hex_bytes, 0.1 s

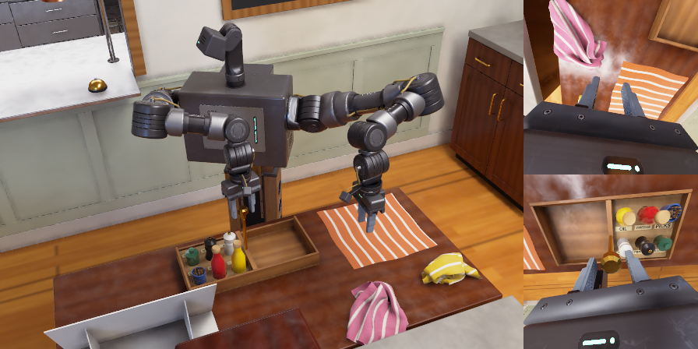R -105 1056 1316, 0 100 -1, -88 0 -48, 50. L 257 1030 1207, 0 100 0, -32 0 95, 40. Base. Camera 1272, -3 57 82, 100 4 0

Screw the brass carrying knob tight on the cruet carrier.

8068018068067FF7A58AA800800800800800800A33800800800
